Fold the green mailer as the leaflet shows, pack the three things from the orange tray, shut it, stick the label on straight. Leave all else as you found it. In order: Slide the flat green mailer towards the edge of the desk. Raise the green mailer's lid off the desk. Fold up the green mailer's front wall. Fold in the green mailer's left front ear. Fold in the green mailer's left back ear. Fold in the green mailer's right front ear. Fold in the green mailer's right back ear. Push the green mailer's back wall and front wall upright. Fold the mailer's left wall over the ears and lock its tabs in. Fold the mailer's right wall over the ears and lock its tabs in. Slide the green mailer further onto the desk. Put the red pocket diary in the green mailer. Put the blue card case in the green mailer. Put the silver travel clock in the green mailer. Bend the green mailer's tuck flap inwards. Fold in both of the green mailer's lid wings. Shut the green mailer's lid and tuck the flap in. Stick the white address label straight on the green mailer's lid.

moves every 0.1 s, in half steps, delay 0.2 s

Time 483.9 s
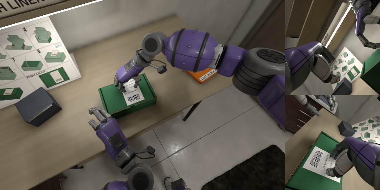C561 R482628331499600500405499470037t514520624i521572626m504572625r487573621e568571306 L459613290429546553516584449050t515485625i524421625m507421626r490460566e447616196

R503472495
R509472475
R519490456t499500500 L501500498
R517512464t499499500
R507522486
R499528497
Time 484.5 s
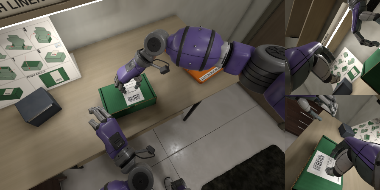C561 R484625326499600500405499470035t516522624i521572626m504572625r487573621e574569307 L459613291429546553516584449050t515485625i524421625m507421626r490460566e447616196

R497524501
R500516500
hold
hold
R502508501
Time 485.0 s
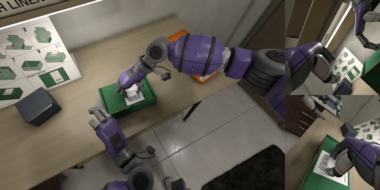C561 R485629324498600500405498470036t515521624i521572626m504572625r487573621e575572306 L459612290429546553516584449050t515485625i524421625m507421626r490460566e447616196

R502490501e504488505
R504472497e508480506
R510472476e525482504
R518488457
R516512465
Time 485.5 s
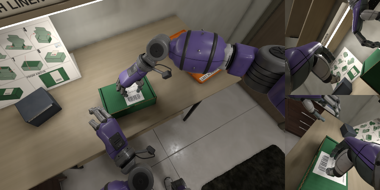C561 R485625324499600500405499470036t515521624i521572626m504572625r487573621e575570307 L459613291429546553516584449050t515485625i524421625m507421626r490460566e447616196

R505522487
R499528497
R500524500
R500514500
R502510501
